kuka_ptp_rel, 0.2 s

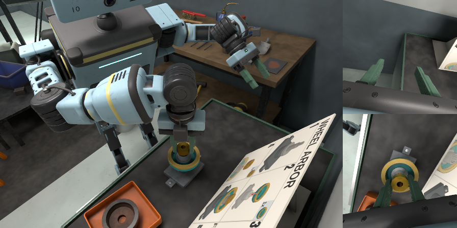R joints 123 5 -81 61 -88 102 -82, 577 -12 109, 1 0 -100, 64 76 1, 34. L joints 91 68 -46 132 50 -93 -117, 514 353 149, 76 17 -63, 21 -98 -1, 70. Torso joints 423. Camera 904 -225 586, -65 37 -67, 54 84 -6

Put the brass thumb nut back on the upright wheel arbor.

R: PTP_REL {A1 -0.27, A2 0.07, A3 -0.12, A4 0.14, A5 -0.13, A6 -0.24, A7 0.02}
R: GRIP(23.2)
L: PTP_REL {A1 0.01, A2 -0.06, A3 -0.03, A4 -0.08, A5 -0.03, A6 0.00, A7 -0.03}
